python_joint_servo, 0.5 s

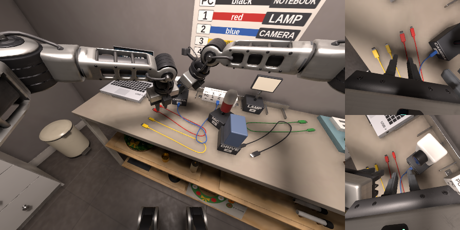R joints 98 30 -100 89 -88 53 9, 553 -36 130, 33 40 -85, 78 -63 1, 26. L joints 97 16 -103 90 -101 82 103, 502 49 81, 28 13 -95, 46 -89 1, 26. Torso joints 347. Base. Head 0 46. Camera 120 0 422, 70 0 -72, 0 -100 0
right.servo_j([1.712, 0.520, -1.748, 1.555, -1.537, 0.922, 0.163])
right.gripper.move(0.026)
left.servo_j([1.689, 0.281, -1.794, 1.571, -1.771, 1.433, 1.797])
left.gripper.move(0.026)
torso.move(0.347)
base.move(0.000, 0.000, 0.000)
head.move(0.001, 0.801)

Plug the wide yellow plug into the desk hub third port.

right.servo_j([1.646, 0.646, -1.777, 1.790, -1.583, 0.788, 0.065])
left.servo_j([1.679, 0.505, -1.735, 1.716, -1.602, 1.532, 2.256])
torso.move(0.349)
head.move(-0.002, 0.799)
